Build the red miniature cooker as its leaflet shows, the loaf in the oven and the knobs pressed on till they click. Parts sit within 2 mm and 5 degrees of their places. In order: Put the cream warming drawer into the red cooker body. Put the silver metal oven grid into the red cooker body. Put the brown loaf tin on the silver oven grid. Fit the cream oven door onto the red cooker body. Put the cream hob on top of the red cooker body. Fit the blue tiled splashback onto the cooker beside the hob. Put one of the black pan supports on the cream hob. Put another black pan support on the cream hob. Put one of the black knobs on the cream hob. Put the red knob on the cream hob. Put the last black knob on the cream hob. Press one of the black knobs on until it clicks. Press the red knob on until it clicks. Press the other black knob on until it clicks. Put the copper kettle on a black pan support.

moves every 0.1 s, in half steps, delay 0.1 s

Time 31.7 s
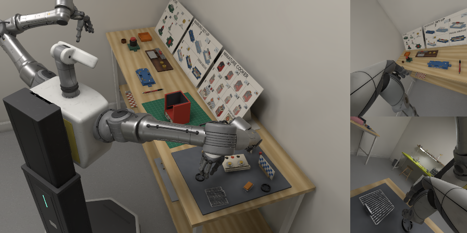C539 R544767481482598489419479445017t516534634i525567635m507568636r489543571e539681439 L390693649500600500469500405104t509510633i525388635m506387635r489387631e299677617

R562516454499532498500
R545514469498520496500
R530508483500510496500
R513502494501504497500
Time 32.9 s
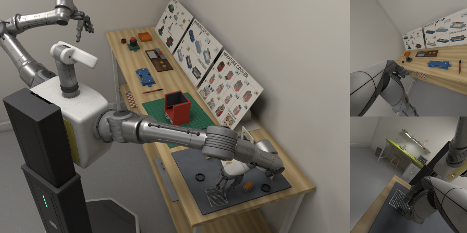C539 R561777467480598495405480476017t516534634i525567635m507568636r489543571e541684440 L390693649500600500469500405104t509510633i525388635m506387635r489387631e299677617

R497518499e504518500
R497510499e503510501
Re502500504
Rt500501501i500497500m500496500
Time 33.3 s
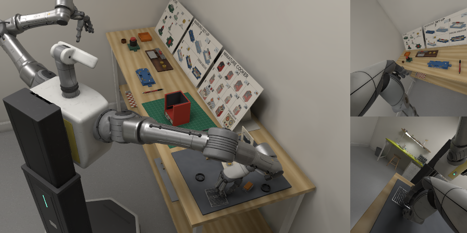C539 R561781467480598495405480476016t516535634i525567635m507568636r489543571e542687440 L390693649500600500469500405104t509510633i525388635m506387635r489387631e299677617

Rt500503501i500495500m500494500
hold
Rt501504500i500495500m500494500
Rt501505500i500495500m500494500
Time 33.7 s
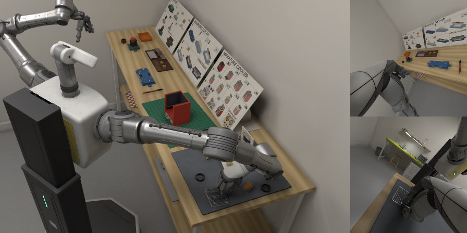C539 R561781468481598495405480476009t516537635i525563635m507563636r489543571e542686440 L390693649500600500469500405104t509510633i525388635m506387635r489387631e299677617

Rt501505500i500495500m500494500
Rt501504500i500495500m500495499
Rt500503499i500499499m500498498
Rt501509497i499496498m499495497r500500498
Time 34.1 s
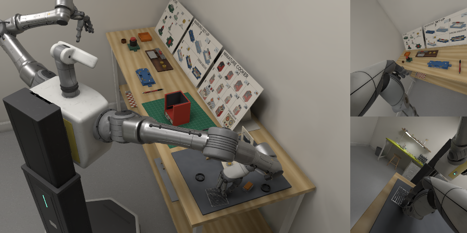C539 R561781468481598495405480476001t517541635i526558636m507558636r489543571e542686440 L390693649500600500469500405104t509510633i525388635m506387635r489387631e299677617

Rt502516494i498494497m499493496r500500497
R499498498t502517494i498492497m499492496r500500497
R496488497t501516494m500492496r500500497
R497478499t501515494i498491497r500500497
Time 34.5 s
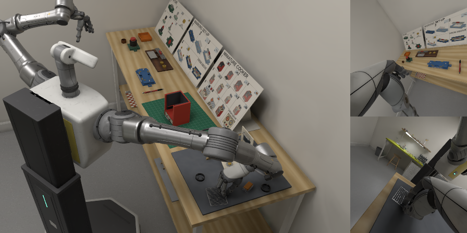C539 R561781467480598495405480476000t517543634i525558635m507557635r489543569e542687440 L390693649500600500469500405104t509510633i525388635m506387635r489387631e299677617

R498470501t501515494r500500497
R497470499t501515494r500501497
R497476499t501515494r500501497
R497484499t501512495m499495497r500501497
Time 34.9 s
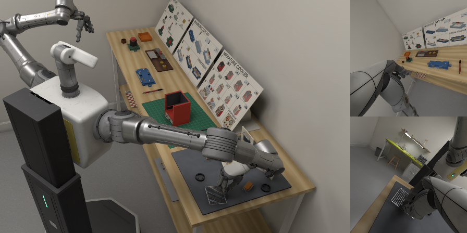C539 R561776467480598495405480476000t518546633i525556635m507554634r489544565e540685438 L390693649500600500469500405104t509510633i525388635m506387635r489387631e299677617

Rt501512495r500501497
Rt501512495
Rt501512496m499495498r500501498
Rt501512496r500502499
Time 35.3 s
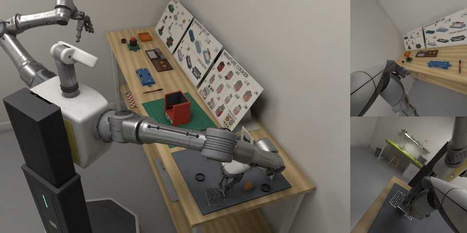C539 R561774467480598495405479476000t518547633i525556635m507553634r489546560e540684437 L390693649500600500469500405104t509510633i525388635m506387635r489387631e299677617

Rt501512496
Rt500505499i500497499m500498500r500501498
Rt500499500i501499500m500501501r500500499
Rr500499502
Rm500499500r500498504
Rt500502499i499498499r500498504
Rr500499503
